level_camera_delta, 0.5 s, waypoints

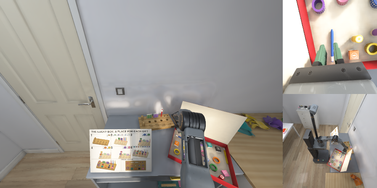R 373 729 512, 45 87 -23, -45 0 -89, 22. Base. Camera 808, 0 53 85, 100 0 0

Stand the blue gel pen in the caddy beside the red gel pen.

R497500497500516499500 B500500500
